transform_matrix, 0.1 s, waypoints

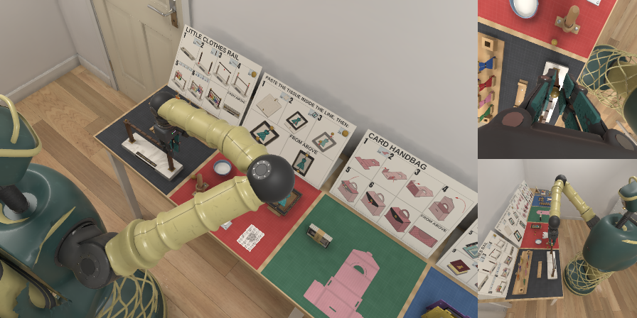R 529 -103 176, 0 0 -100, -99 11 0, 17. Base. Camera -83 -691 1310, 51 26 -82, 50 -86 4
matrix: -0.114 -0.993 -0.002 0.529 -0.993 0.114 0.001 -0.103 -0.001 0.002 -1.000 0.176; gripper: 0.017
base: 0.000 0.000 0.000

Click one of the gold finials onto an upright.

matrix: -0.114 -0.994 -0.002 0.529 -0.994 0.114 0.001 -0.103 -0.001 0.002 -1.000 0.166; gripper: 0.000
